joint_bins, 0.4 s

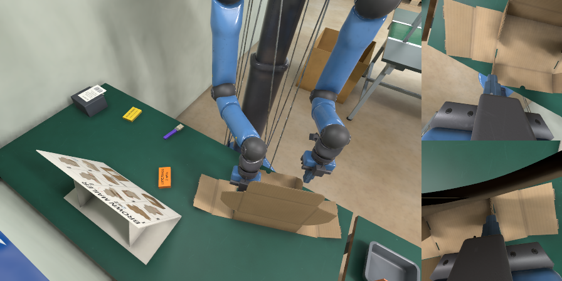R joints -21 3 99 -8 -89 30, 488 -89 80, 27 -4 -96, -17 -98 -1, 0. L joints -12 -4 117 -1 -110 7, 403 149 128, 7 0 -100, -9 -100 0, 0. Torso joints 759. Base. Camera 859 -193 841, -63 -3 -78, -11 99 5

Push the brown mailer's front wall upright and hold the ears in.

128 128 128 128 128 128 1 122 106 128 129 145 135 1 128 128 128 128
